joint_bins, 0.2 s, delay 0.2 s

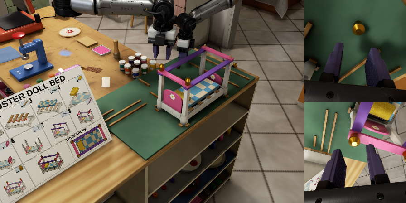R joints 97 47 -96 98 95 -88 -77, 548 -250 275, 0 1 -100, 78 62 1, 34. L joints 84 19 -114 118 72 -70 -39, 363 31 84, 0 0 -100, -62 79 0, 37. Torso joints 409. Base. Camera 1293 -849 817, -63 46 -63, 59 81 1

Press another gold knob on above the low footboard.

128 128 128 128 128 128 128 93 121 126 125 123 121 130 129 100 128 128 128 128
